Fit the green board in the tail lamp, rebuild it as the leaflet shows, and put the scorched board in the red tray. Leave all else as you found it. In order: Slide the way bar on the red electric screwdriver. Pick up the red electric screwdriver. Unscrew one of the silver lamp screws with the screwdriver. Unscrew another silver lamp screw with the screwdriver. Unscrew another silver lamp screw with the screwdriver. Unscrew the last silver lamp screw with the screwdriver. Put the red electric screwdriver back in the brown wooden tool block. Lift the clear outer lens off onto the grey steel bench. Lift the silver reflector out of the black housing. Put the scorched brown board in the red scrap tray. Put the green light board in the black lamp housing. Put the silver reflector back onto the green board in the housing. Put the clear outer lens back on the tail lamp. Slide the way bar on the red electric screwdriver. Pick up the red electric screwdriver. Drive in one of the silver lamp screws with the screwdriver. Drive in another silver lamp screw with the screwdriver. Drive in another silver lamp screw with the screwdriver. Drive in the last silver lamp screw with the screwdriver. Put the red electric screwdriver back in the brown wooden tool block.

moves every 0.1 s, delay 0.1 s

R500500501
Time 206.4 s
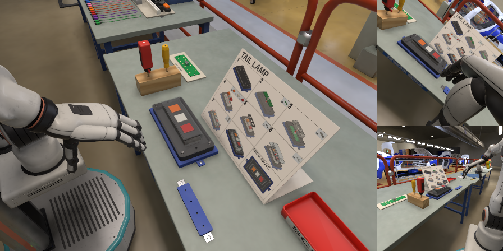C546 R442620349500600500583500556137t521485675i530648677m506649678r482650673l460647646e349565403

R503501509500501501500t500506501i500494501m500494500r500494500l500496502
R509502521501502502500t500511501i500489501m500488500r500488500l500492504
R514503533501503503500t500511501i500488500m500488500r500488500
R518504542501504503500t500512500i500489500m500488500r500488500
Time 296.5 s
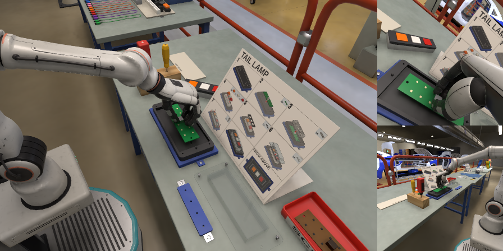C546 R488649411502600501591498542012t521550676i530583678m506583677r483578672l461580655e361565367

Rm500496499
hold
R499500500
R499500501
hold
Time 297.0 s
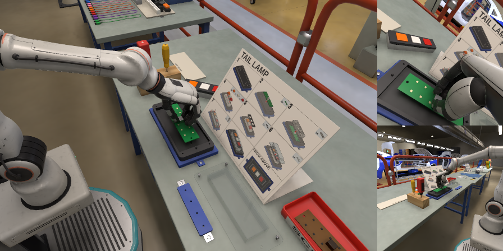C546 R488649411502600501591498542012t521550676i530583678m506583678r483578672l461580655e361565367

hold
hold
R500504500
R501507500501500501500
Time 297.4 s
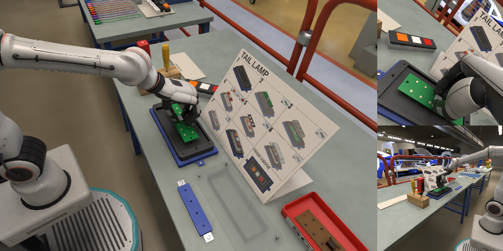C546 R488649411502600501591498542012t521550676i530583678m506583678r483578672l461580655e361565367

R500508500
R500506499
R499506500
R500506500
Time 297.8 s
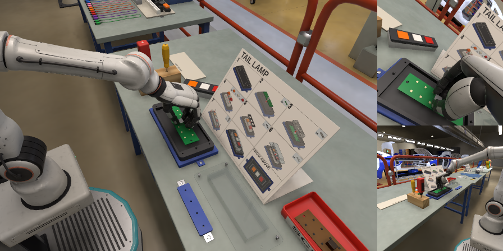C546 R488652411501600501591498542012t521550676i530583678m506583678r483578672l461580655e362565367

R500507500
R500507499
R499504499
hold
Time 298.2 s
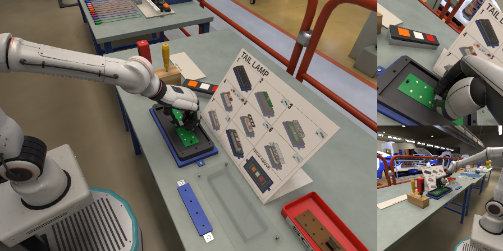C546 R488655411501600501591498542012t521550676i530583678m506583678r483578672l461580655e363565367

hold
Rt501508498i500495498m500497499
Rt500503499i500498499m500499499
Rt500499500i500501500m500501500r500501500l500501500
R500501500t500498500i500501500m500501500r500502500l500502500
Rt500498500i500502500m500502500r500503500l500503500
Rt500497500i500502500m500503500r500503500l500503500
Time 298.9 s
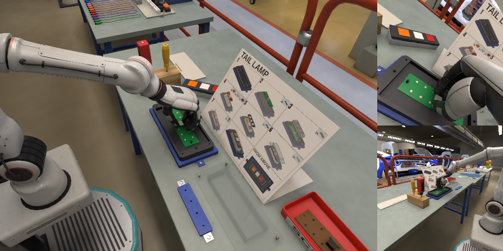C546 R488655411501600501591498542014t521549676i530585678m506584678r483579672l461582655e363565367

Rt500494500i500506500m500506500r500507500l500507500
Rt500491500i500506500m500506500r500511500l500511500
Rt500490501r500510500l500510500
Rt500492501
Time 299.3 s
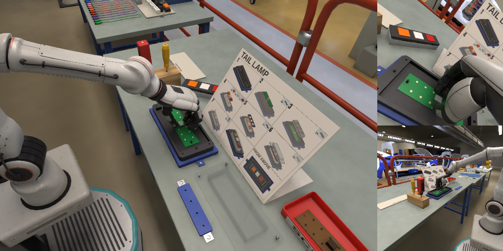C546 R488655411501600501591498542026t521544676i530591678m505591678r483589672l461591655e363565367

Rt500497501
Rt500502500i500501500
hold
hold
R499488500t500501500
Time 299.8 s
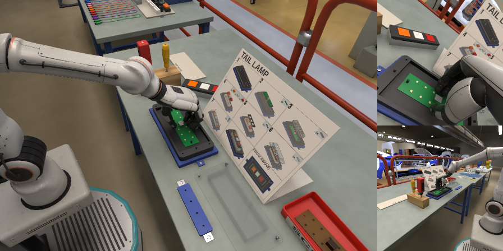C546 R488655411501600502591498542030t521540677i530591678m505592678r482592672l461595655e363565367

R499475502500499500500t500498500i500504500m500503500r500503500l500503500
R499469515499495500500t500493500i500509500m500508500r500508500l500509500
R498473530499490500500t500487500i500513500m500513500r500513500l500513500
R499484542500486500500t500484500i500515500m500516500r500515500l500516500
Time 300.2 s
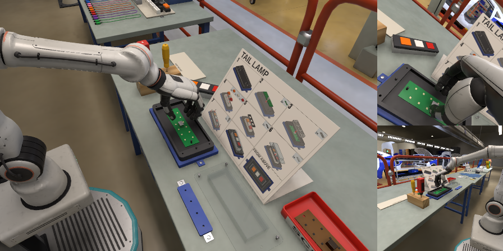C546 R488646416501600501588498547041t521536677i530598678m505597678r482598672l461601655e362565367

R501494549500483501500t500486500i500513500m500513500r500513500l500513500
R505500551500482501500
R511500549501482500500i500503500
R517500545501482500500
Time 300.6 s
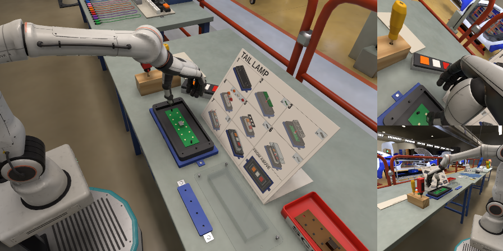C546 R489643437501600499574500568071t521520677i530613678m505613678r482613672l461616655e372565370

R522500544501481500500
R528501540502482500500
R533501538502482500500
R537502533502483500500
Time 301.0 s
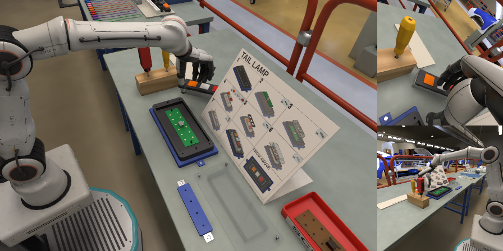C546 R499643456500600499552501586072t521520677i530613678m505613678r482613672l461617655e391569380

R537505529502485500500
R528513519502489500500
R516518510501494500500
R507513503501498499500
